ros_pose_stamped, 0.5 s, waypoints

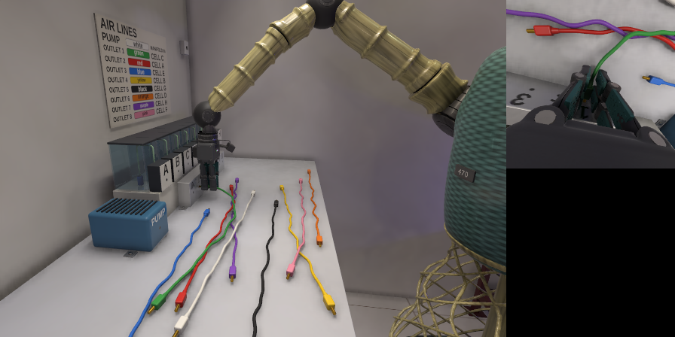R 835 -272 51, 0 0 -100, 15 99 0, 13. Base. Camera 689 629 379, 0 -96 -29, -100 0 1
pose: {position: {x: 0.8354, y: -0.2723, z: 0.0505}, orientation: {x: -0.077, y: -0.997, z: 0.000, w: 0.001}}
gripper: {position: 0.0129}
base: {forward: 0.0000, left: 0.0000, turn_left: 0.000}

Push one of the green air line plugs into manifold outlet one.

pose: {position: {x: 0.8499, y: -0.2745, z: 0.0505}, orientation: {x: -0.076, y: -0.997, z: 0.000, w: -0.001}}
gripper: {position: 0.0068}
base: {forward: -0.0005, left: 0.0000, turn_left: 0.000}
